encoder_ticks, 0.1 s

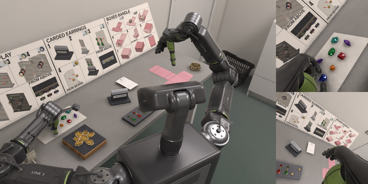R joints 109 52 -51 98 -99 115 -140, 439 -286 1173, 0 0 -100, 100 0 0, 96, tips 15 -12 123, 21 106 124, 4 106 125, -13 107 122, -28 104 102. L joints 82 50 -82 103 57 -68 53, 557 201 853, 0 -1 -100, -100 8 0, 13, tips 17 -27 106, 17 -67 108, 6 -43 74, -10 -41 66, -21 -39 60. Torso joints 305. Base. Camera -416 447 1790, 66 -47 -59, -53 -85 8
3285,2636,1465,3162,924,3358,460,96,15,-12,123,21,106,124,4,106,125,-13,107,122,-28,104,102,2980,2612,1116,3219,2691,1270,2654,13,17,-27,106,17,-67,108,6,-43,74,-10,-41,66,-21,-39,60,305,0,0,2048

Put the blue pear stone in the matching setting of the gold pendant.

3285,2637,1465,3162,924,3358,460,96,15,-12,123,21,106,124,4,106,125,-13,107,122,-28,104,102,2980,2611,1116,3218,2691,1270,2654,6,18,-32,106,18,-62,108,6,-43,74,-10,-41,66,-21,-39,60,305,0,0,2048
